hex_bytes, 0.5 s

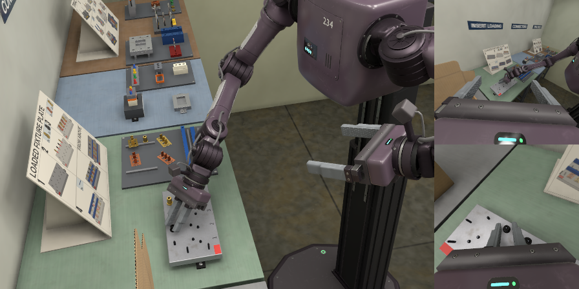R -185 951 917, -49 73 -47, -70 0 72, 23. L 163 533 677, -74 29 61, 63 -3 78, 110. Base. Camera 991, -4 60 80, 100 7 0

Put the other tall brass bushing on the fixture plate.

8AC90168483A7FD7C1CAC7FE7FD7FD800800800000800800800
